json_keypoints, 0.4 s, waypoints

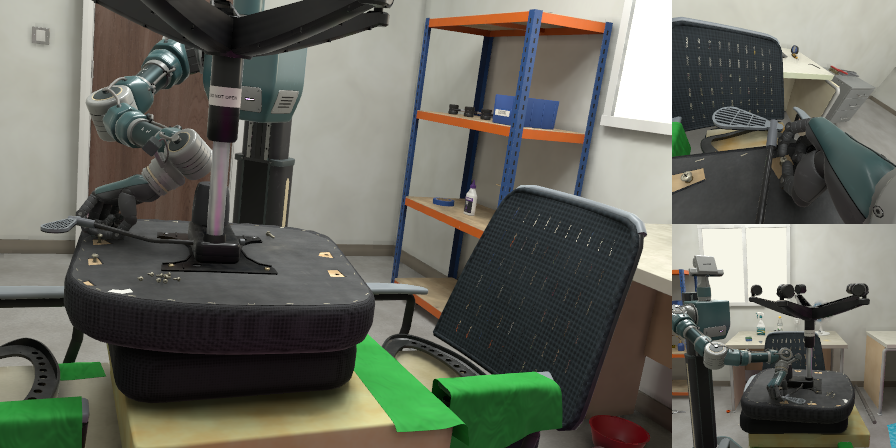R 606 66 821, 42 -2 -91, 12 -99 8, 0, tips 11 39 106, 25 54 109, 6 44 74, -10 41 66, -21 40 59. Camera 1526 888 1144, -91 -37 -21, -40 91 11
{"arm": {"points": [555.0, 68.2, 929.4, 604.3, 75.5, 819.8, 606.8, 55.7, 821.5], "thumb": [11.0, 38.6, 106.1], "index": [25.0, 53.6, 108.5], "middle": [6.1, 43.8, 73.7], "ring": [-9.6, 40.5, 66.2], "little": [-21.4, 40.0, 59.3]}}

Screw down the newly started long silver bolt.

{"arm": {"points": [555.3, 68.4, 928.7, 604.5, 75.7, 819.1, 607.0, 55.9, 820.7], "thumb": [17.6, 39.7, 104.6], "index": [20.2, 52.0, 106.3], "middle": [6.0, 43.8, 73.4], "ring": [-9.6, 40.6, 65.5], "little": [-21.3, 40.0, 59.3]}}
